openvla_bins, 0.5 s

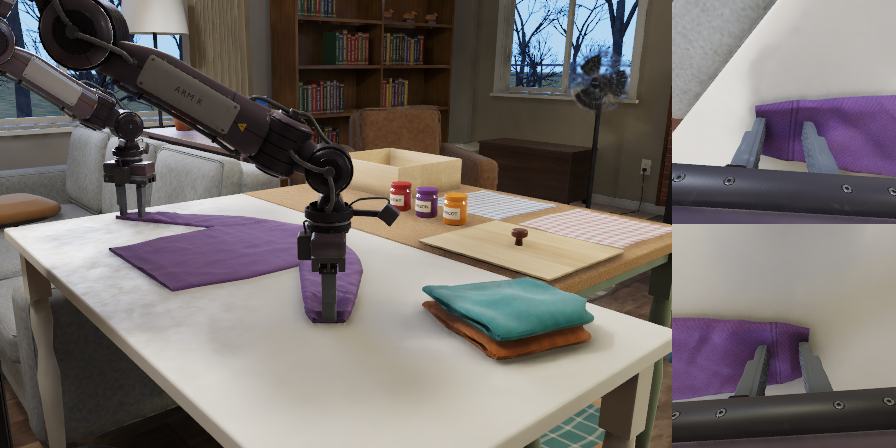R -10 123 912, 0 97 24, 0 24 -97, 31. L -491 -30 1487, -1 97 26, 98 6 -20, 37. Base. Camera 367, 0 -97 -26

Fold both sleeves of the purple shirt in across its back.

128 127 134 129 128 128 54 134 128 126 129 128 127 74 128 128 128
